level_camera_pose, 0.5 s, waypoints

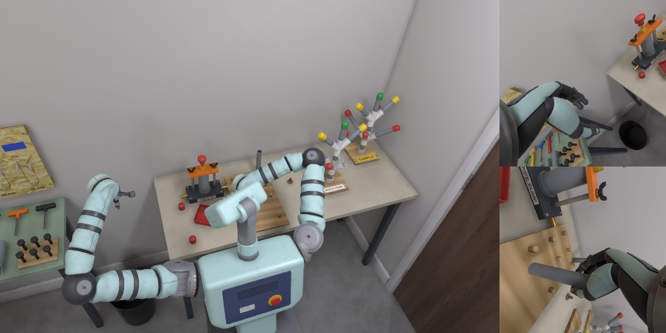R 57 1257 1087, 51 84 21, -36 -2 93, 17, tips 11 25 104, 20 56 105, 5 54 105. L -434 1055 835, 0 100 0, 31 0 -95, 40, tips 12 -13 105, 20 -66 106, 5 -65 105. Base. Camera 1417, 2 72 69, 100 -3 0
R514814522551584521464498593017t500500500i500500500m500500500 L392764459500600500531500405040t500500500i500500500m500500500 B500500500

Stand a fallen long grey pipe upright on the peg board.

R523817518571565528463499593003t504519493i498489497m500493497 L392764459500600500531500405041i500499500
